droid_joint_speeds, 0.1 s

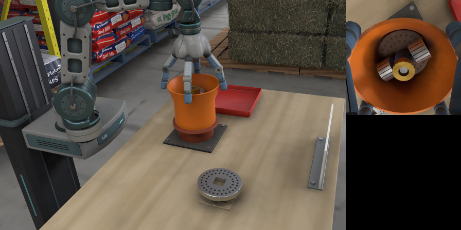R joints 43 -71 5 93 -1 83 18, 486 50 180, 0 0 -100, 98 18 0, 160, tips 0 -89 158, 89 0 158, 0 90 158, -89 0 158. Torso joints 552. Base. Camera 826 -833 605, -37 79 -48, 92 38 -8

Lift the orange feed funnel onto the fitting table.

[0.00, 0.00, 0.00, 0.00, 0.00, 0.00, 0.00, 0.04, 0.000, -0.021, -0.001, 0.027, 0.000, -0.002, 0.000, -0.016, -0.001, -0.021, 0.000, -0.002, 0.000, 0.000, 0.000, 0.00]
